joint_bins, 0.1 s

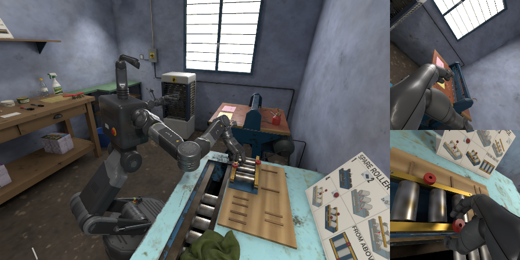R joints -33 79 44 114 47 -108 99, 318 -590 96, 0 0 -100, -2 -100 0, 42, tips 15 19 124, 24 74 125, 7 78 126, -10 40 66, -21 39 60. L joints 20 -1 0 132 14 -57 87, 521 143 259, 65 -75 10, -76 -65 4, 96, tips 15 12 123, 21 -106 124, 4 -106 125, -13 -107 122, -28 -104 102. Torso joints 262. Base. Camera -422 -1007 651, 65 64 -42, 71 -71 3

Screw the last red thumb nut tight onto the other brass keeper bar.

127 119 134 129 122 127 118 96 129 132 127 128 126 128 128 126 128 128 128 127 128 128 128 128 128 128 128 128 128 128 255 128 128 128 128 128 128 128 128 128 128 128 128 128 128 128 128 128 128 128
